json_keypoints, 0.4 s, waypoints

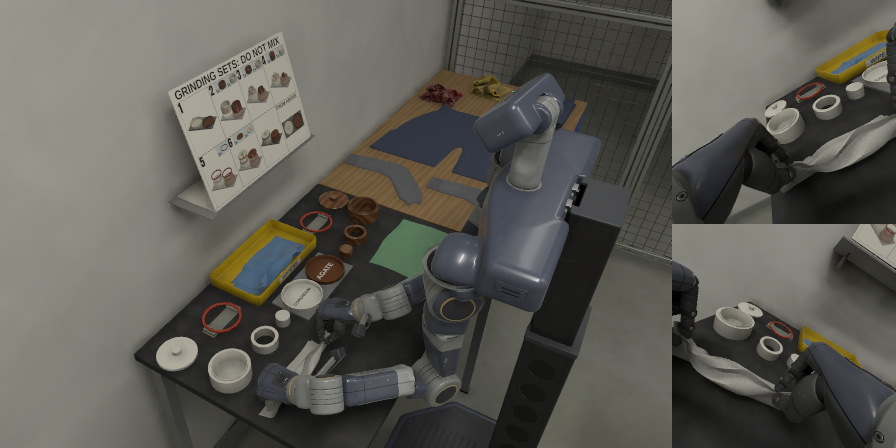R 383 203 75, 26 18 -95, 97 -1 26, 0, tips 14 29 124, 18 43 123, 6 45 63, -10 43 56, -22 42 51. L 396 380 64, 26 -18 -95, -97 0 -26, 0, tips 15 -31 125, 18 -47 124, 7 -45 62, -10 -43 56, -22 -42 51. Base. Camera -92 982 1170, 38 -68 -63, -87 -49 1
{"right": {"points": [352.2, 181.4, 189.3, 373.5, 202.6, 72.7, 392.8, 202.5, 77.9], "thumb": [14.2, 29.1, 123.8], "index": [18.1, 42.8, 122.7], "middle": [6.4, 44.8, 62.8], "ring": [-10.1, 42.6, 55.6], "little": [-22.0, 42.0, 50.9]}, "left": {"points": [365.6, 400.9, 178.0, 386.6, 379.8, 61.3, 405.9, 379.8, 66.5], "thumb": [15.2, -31.4, 124.7], "index": [18.4, -46.9, 124.3], "middle": [6.6, -45.0, 62.5], "ring": [-10.1, -43.2, 55.8], "little": [-21.9, -42.1, 50.9]}, "base": [0.0, 0.0, 0.000]}

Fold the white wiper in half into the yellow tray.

{"right": {"points": [332.8, 182.0, 170.2, 354.0, 203.2, 53.6, 373.3, 203.1, 58.8], "thumb": [19.3, 62.7, 109.7], "index": [23.5, 17.4, 105.9], "middle": [6.4, 44.9, 62.7], "ring": [-10.6, 42.1, 55.7], "little": [-21.6, 42.0, 51.1]}, "left": {"points": [355.9, 400.2, 165.4, 376.7, 379.1, 48.7, 396.1, 379.0, 53.9], "thumb": [16.3, -45.2, 120.7], "index": [19.3, -37.3, 120.4], "middle": [6.7, -44.7, 63.1], "ring": [-10.2, -43.4, 55.6], "little": [-21.4, -41.3, 51.1]}}
